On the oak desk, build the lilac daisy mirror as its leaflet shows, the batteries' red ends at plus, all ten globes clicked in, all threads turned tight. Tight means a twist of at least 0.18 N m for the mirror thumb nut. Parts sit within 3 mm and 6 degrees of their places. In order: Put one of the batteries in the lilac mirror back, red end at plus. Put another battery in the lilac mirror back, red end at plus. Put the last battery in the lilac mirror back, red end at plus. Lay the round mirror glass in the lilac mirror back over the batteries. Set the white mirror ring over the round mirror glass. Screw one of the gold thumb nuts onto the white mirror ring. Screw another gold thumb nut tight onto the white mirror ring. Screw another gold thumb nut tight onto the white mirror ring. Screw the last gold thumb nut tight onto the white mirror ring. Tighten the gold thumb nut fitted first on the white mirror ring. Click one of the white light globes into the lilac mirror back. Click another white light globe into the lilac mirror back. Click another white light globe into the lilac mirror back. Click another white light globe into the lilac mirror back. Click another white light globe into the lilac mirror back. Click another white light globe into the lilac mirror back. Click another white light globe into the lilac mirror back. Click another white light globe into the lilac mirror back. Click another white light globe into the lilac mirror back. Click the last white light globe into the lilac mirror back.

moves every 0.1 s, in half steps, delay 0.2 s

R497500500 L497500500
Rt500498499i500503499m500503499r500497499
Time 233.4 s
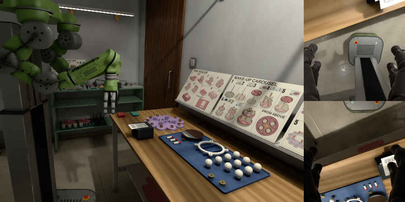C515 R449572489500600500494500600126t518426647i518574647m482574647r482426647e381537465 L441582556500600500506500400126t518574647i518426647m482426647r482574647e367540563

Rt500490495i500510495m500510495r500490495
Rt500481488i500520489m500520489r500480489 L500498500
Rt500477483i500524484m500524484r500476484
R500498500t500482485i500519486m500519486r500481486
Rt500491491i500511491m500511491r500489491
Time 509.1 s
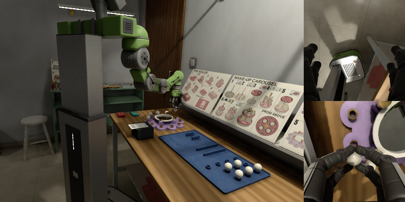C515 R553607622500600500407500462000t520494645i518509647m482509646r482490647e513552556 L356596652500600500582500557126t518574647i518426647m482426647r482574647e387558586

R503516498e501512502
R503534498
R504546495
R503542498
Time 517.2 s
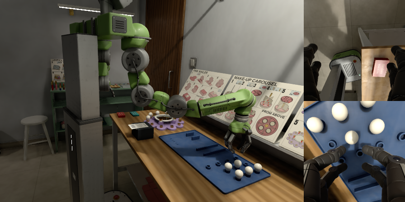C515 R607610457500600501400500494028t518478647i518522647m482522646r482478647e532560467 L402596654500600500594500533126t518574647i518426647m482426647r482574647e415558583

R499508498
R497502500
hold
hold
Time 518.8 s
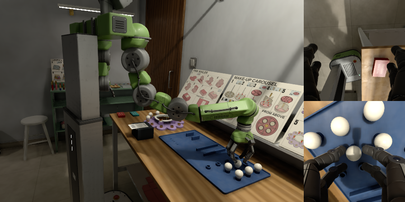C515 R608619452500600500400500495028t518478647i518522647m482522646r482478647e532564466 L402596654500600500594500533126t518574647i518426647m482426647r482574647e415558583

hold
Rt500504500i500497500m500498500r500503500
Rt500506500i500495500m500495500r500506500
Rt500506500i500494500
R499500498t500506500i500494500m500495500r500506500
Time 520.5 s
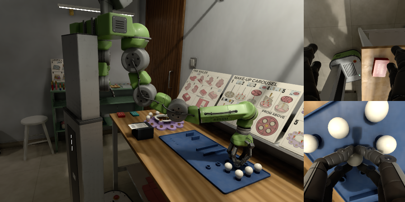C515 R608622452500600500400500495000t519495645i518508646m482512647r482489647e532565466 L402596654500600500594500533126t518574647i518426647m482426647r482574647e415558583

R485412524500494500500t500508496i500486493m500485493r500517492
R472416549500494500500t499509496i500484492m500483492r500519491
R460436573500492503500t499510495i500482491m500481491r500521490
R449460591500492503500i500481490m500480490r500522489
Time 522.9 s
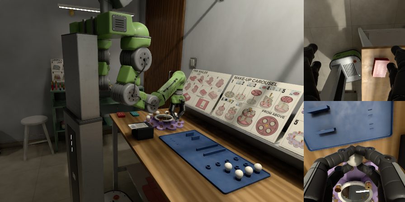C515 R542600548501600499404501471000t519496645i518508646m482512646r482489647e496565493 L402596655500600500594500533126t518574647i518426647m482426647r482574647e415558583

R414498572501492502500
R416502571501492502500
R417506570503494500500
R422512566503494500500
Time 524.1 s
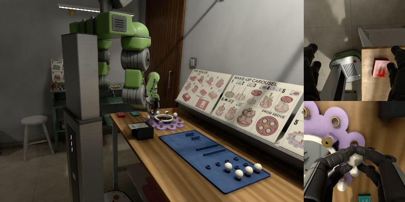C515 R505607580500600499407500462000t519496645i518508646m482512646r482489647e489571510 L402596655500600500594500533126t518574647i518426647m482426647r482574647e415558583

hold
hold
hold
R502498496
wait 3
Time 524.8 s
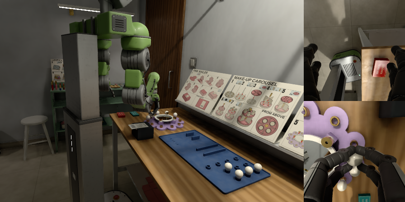C515 R505607580500600500407500462000t519496645i518508646m482512647r482489647e489571510 L402596655500600500594500533126t518574647i518426647m482426647r482574647e415558583

R500516497
R499534496e500516493
R499544496e496518488
R499544496
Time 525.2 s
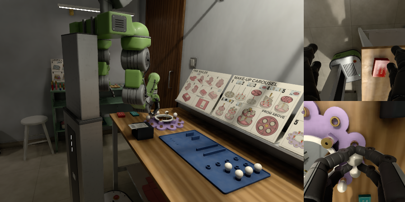C515 R505609580500600500407500462000t519496645i518508646m482512647r482489647e489571510 L402596655500600500594500533126t518574647i518426647m482426647r482574647e415558583

R500536497
R499524498
R499510498
hold
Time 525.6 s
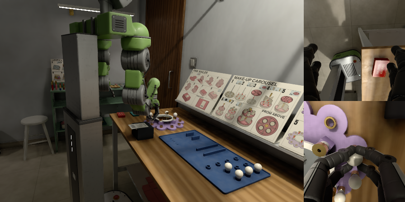C515 R505617580500600499407500462000t519496645i518508646m482512647r482489647e488575508 L402596655500600500594500533126t518574647i518426647m482426647r482574647e415558583

hold
R500508497
R500516497
R499520498
R498524497t499508496i500485493m500484493r500518492
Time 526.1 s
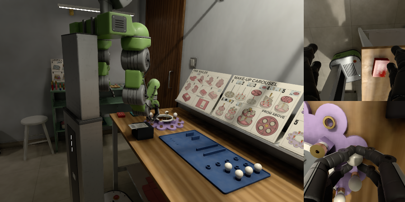C515 R505619580500600500407500462000t519496645i518508646m482512647r482489647e488576508 L402596655500600500594500533126t518574647i518426647m482426647r482574647e415558583

R498524497t499509495i500483492m500482492r500520491
Rt499510495i500481491m500481491r500522490
R499516498
R499508498
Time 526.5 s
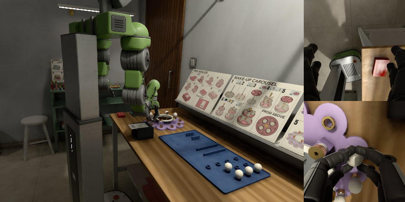C515 R505620580501600501407501462000t519496645i518508646m482512646r482489647e488577507 L402596654500600500594500533126t518574647i518426647m482426647r482574647e415559583

R499502498
R498496497
R498494497
hold
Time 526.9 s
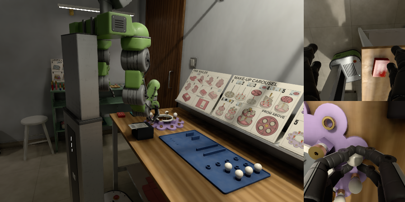C515 R505620580500600500407500462000t519496645i518508646m482512646r482489647e488577508 L402596655500600500594500533126t518574647i518426647m482426647r482574647e415559583

hold
R499496498r500521490
Rt499503497i500489493m500488494r500514493
R499480498t499491500i500503498m500500499r500500498
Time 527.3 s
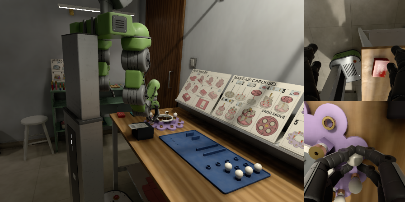C515 R505620580500600500407500462000t519496645i518508646m482511646r482489647e488577507 L402596655500600500594500533126t518574647i518426647m482426647r482574647e415558583

R501460494t499483501i500513500m500509500r500490500
R518442481t499483502i500515501m500511501r500489500
R541444459500498500500m500510501
R565462441r500496500
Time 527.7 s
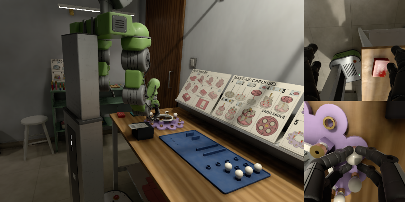C515 R505616580500600500407500462007t518488645i518511645m482513646r482487646e488575508 L402596655500600500594500533126t518574647i518426647m482426647r482574647e415558583

R579480428t500499500i500501500m500502500
R587494422
R588498421t500501500
R585500420497498500500
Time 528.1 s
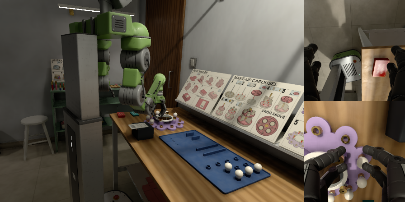C515 R517608570500600501408501461029t518477647i518523647m482522647r482478647e491571501 L402596655500600500594500533126t518574647i518426647m482426647r482574647e415558583

R584500419
R582500416499498498500
R580500414
R576502412
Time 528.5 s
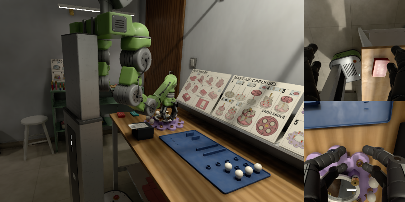C515 R534607554500600500408500460028t518478647i518522647m482522647r482478646e494570494 L402596655500600500594500533126t518574647i518426647m482426647r482574647e415558583

R577502409
R574502409
R571500409499498498500
R569500405
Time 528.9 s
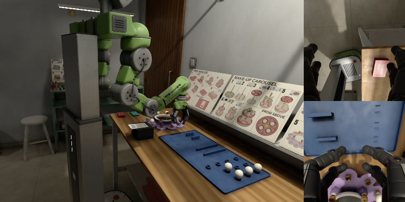C515 R550607537500600501408500460028t518478647i518522647m482522647r482478646e496569488 L402596655500600500594500533126t518574647i518426647m482426647r482574647e415558583

R565500403
R560500400
R557502397497498500500
R554500396
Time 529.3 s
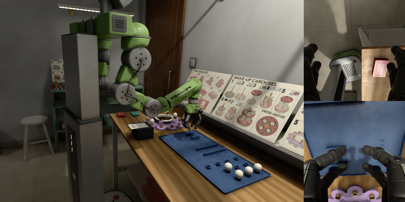C515 R565607518500600501409500459028t518478647i518522647m482522647r482478646e499568485 L402596655500600500594500533126t518574647i518426647m482426647r482574647e415558583

R550500397
R543500395
R541500391499498498500
R537498389
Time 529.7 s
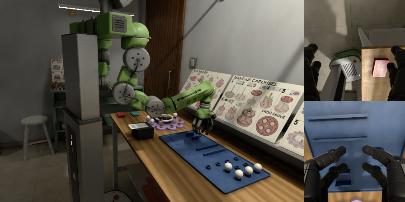C515 R576607498499600500409500458028t518478647i518522647m482522647r482478646e504566481 L402596655500600500594500533126t518574647i518426647m482426647r482574647e415558583

R534498389
R534500389
R532504390
R534510392499498498500
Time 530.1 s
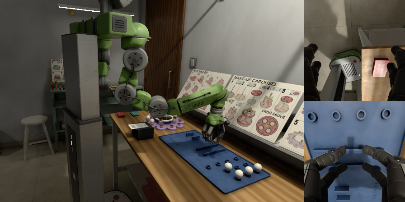C515 R584607476500600500410500457028t518478647i518522647m482522647r482478646e510564475 L402596655500600500594500533126t518574647i518426647m482426647r482574647e415558583

R532518396
R525538414
R519556438e516496478 Le500502500
R509558468
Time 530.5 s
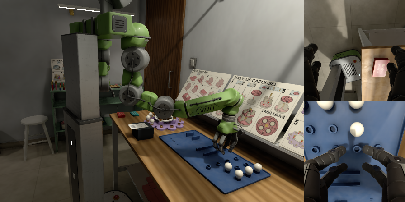C515 R591610454500600501410500457028t518478647i518522647m482522647r482478646e517562468 L402596654500600500594500533126t518574647i518426647m482426647r482574647e415558583

R503546490
R497530500
R498512501
R498504501
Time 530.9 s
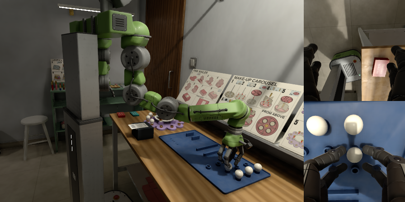C515 R594620445499600501410500457028t518478647i518522647m482522647r482478646e520563465 L402596654500600500594500533126t518574647i518426647m482426647r482574647e415559583

hold
hold
hold
hold
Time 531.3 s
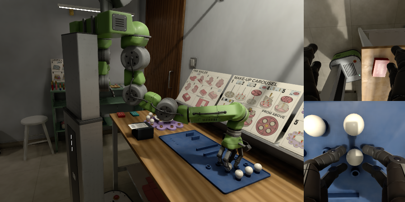C515 R594622445500600500410500457028t518478647i518522647m482522647r482478646e519564465 L402596654500600500594500533126t518574647i518426647m482426647r482574647e415559583

hold
R497500500
hold
R497498500
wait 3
Rt500503500i500497500m500497500r500502500
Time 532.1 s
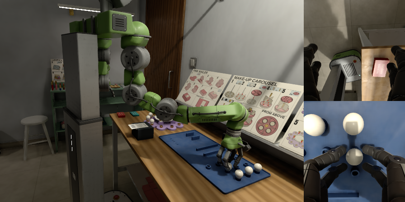C515 R594622446500600500410500457028t518478647i518522647m482522647r482478646e519564465 L402596654500600500594500533126t518574647i518426647m482426647r482574647e415559583

Rt500505500i500495500m500495500r500505500
Rt500505500
Rt500505500i500495500m500495500r500505500
Rt500505500i500495500m500495500r500505500
Rt500505500i500495500m500495500r500505500
Rt500505500i500495500m500495500r500505500
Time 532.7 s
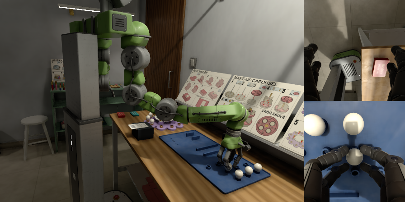C515 R594622446500600500410500457017t518484647i518517647m482518647r482483646e519564465 L402596654500600500594500533126t518574647i518426647m482426647r482574647e415559583

Rt500505500i500495500m500495500r500505500
Rt501500500i500495500m500499500r500505500
Rt500499500i500494500r500505500
Ri500494500r500506500
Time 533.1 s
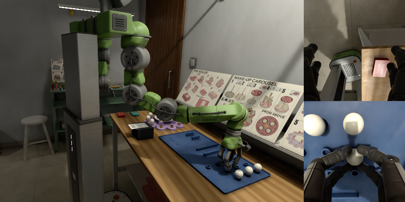C515 R594622446500600500410500457007t518489647i518512647m482513647r482488647e519564465 L402596654500600500594500533126t518574647i518426647m482426647r482574647e415559583

Rt500501499i500496499m500498499r500504499
Rt500507497i500490495m500491496r500509495
Rt500512495i500483491m500483493r500517491
R499498498t500514494i500478489m500479491r500522489
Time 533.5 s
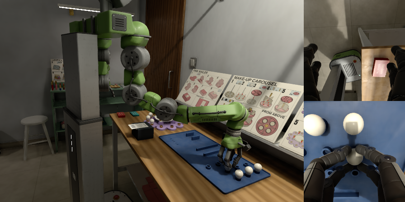C515 R594622446500600500410500457005t518488647i518510648m482513647r482490648e519564465 L402596654500600500594500533126t518574647i518426647m482426647r482574647e415559583

R499482498i500479489m500480491
R497460500
R496432508
R492416523r500523488
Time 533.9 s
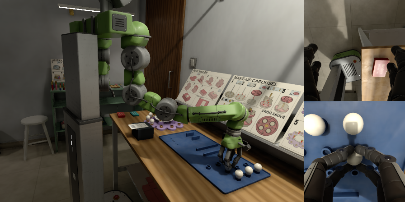C515 R594621445500600500410500457000t519494645i518509647m482510646r482489648e519564465 L402596654500600500594500533126t518574647i518426647m482426647r482574647e415559583

R489418551
R483434578501502502500
R478458597
R477476605
